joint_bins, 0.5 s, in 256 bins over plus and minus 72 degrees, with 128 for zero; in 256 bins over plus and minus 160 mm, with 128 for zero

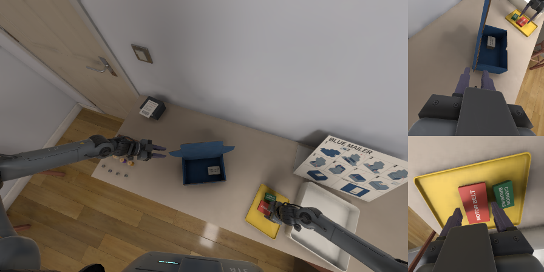R joints -5 64 -59 100 -29 -35 30, 166 -370 909, 0 0 -100, 89 -45 0, 70. L joints 69 63 -120 97 -12 22 44, 400 235 1077, 11 -72 -68, -98 -19 4, 29. Torso joints 734. Base. Head 5 69. Camera 216 5 1841, 36 3 -93, 9 -100 0

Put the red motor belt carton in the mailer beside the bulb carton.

129 123 127 121 131 130 124 189 128 128 128 128 128 128 128 79 128 128 128 128 128 128
